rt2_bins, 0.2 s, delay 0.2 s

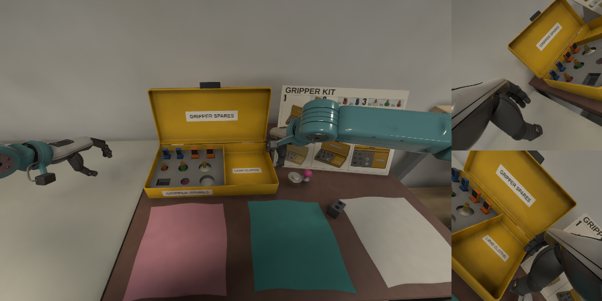R 518 -268 122, 1 1 -100, 99 -13 1, 66, tips 15 6 124, 21 87 125, 4 87 125. L 629 261 117, 23 -14 -96, -84 48 -27, 50, tips 15 -14 125, 21 -79 126, 4 -80 126. Base. Head -14 41. Camera 171 -21 498, 73 -19 -66, -25 -97 0

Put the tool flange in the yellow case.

0 120 104 117 125 128 125 80 128 128 128 128 128 128 128 128 128 128 128 128 128 128 128 122 128 128 128 128 128 128 128 128 128 128 128 128 128 128
